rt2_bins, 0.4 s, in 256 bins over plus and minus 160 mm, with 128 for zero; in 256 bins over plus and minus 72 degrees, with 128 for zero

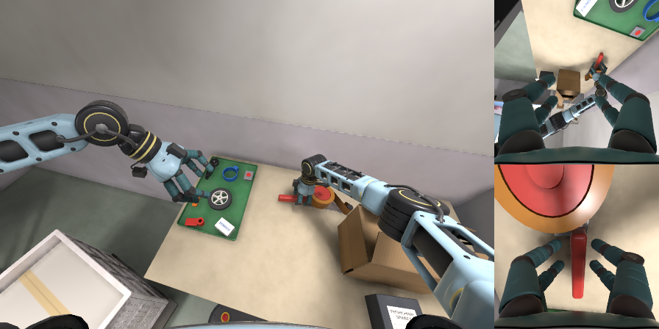R 543 -236 41, -1 0 -100, -100 8 1, 40, tips 18 -29 131, 19 28 131, -19 28 131, -19 -28 131. L 384 111 385, 1 -57 -82, 100 3 -1, 60, tips 19 38 131, 19 -38 131, -19 -38 131, -19 38 131. Base. Head 0 50. Camera 132 0 753, 65 0 -76, 0 -100 0

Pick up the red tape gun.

0 128 129 126 128 128 128 162 128 128 128 128 128 128 128 128 128 128 128 128 128 128 128 128 128 128 119 128 128 128 128 128 128 128 128 128 128 128 128 128 128 128 128 128
